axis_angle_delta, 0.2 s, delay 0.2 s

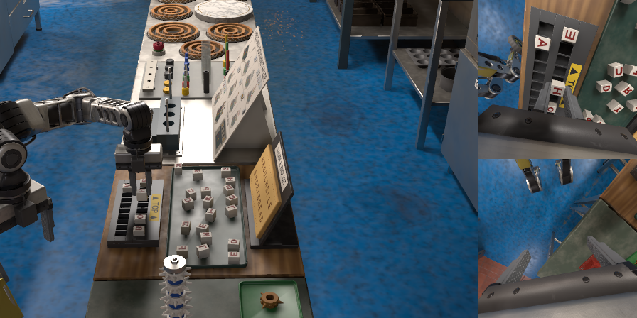R 404 -2 230, 0 0 -100, 0 100 0, 110. L 244 448 69, 0 1 -100, 75 66 1, 25. Base. Camera 1329 -547 1020, -53 68 -51, 78 62 2

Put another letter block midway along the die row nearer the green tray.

right position: 0.0 0.0 0.0
left position: 0.0 0.0 -2.1; rotation: 0.04 0.06 1.00 0.7; gripper: 0.0
base: 0.0 0.0 0.0
